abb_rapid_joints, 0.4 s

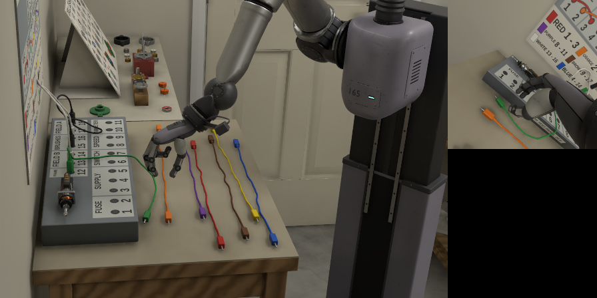R joints 138 -3 -1 106 71 22 -32, 572 -204 989, 20 3 -98, 74 -66 13, 24, tips 13 21 105, 20 57 105, 5 58 106, -8 34 55. Torso joints 817. Base. Camera 1588 753 1700, -71 -56 -42, -64 77 5
MoveAbsJ [138.3,-2.5,-0.7,106.1,71.5,22.4,-31.6], vmax, fine, tool0;
g_MoveTo 24.1;
Set_thumb [13.1,20.8,104.6];
Set_index [20.0,57.2,105.2];
Set_middle [5.2,57.7,105.6];
Set_ring [-8.3,33.6,55.4];
Set_torso [816.7];
Set_base [0.0,0.0,0.0];

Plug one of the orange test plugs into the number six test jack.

MoveAbsJ [129.4,4.1,4.1,103.8,58.6,26.6,-17.8], vmax, fine, tool0;
g_MoveTo 23.9;
Set_thumb [13.0,20.9,104.6];
Set_middle [6.0,58.4,105.5];
Set_ring [-8.3,33.5,55.2];
Set_base [-0.1,0.1,0.0];
